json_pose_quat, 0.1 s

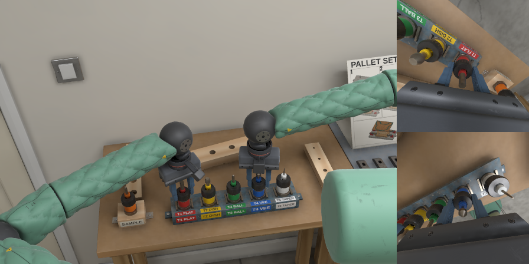R 670 -80 92, 0 0 -100, -44 -90 0, 40. L 714 141 92, 0 0 -100, -15 99 0, 42. Base. Camera -167 324 1041, 75 -21 -63, -32 -95 -7
{"right": {"position": [0.670, -0.080, 0.092], "rotation": [0.001, 0.975, -0.223, 0.002], "gripper": 0.040}, "left": {"position": [0.714, 0.141, 0.092], "rotation": [0.002, -0.074, 0.997, 0.001], "gripper": 0.042}, "base": [0.000, 0.000, 0.000]}

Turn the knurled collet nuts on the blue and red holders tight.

{"right": {"position": [0.670, -0.079, 0.092], "rotation": [-0.002, 0.888, -0.460, 0.002], "gripper": 0.030}, "left": {"position": [0.714, 0.140, 0.091], "rotation": [0.002, 0.178, 0.984, 0.000], "gripper": 0.032}}
